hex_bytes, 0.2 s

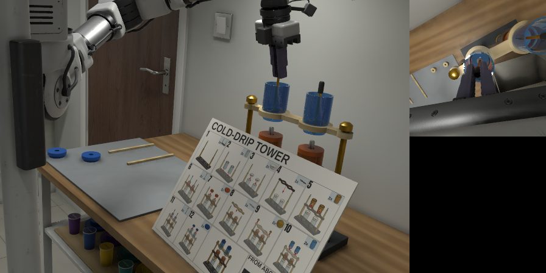R 193 166 1079, 21 97 11, 47 0 -88, 10. Base. Camera 548, 2 30 95, 100 -8 0

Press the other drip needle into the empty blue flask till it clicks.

7EA800830800800800FF3800800800
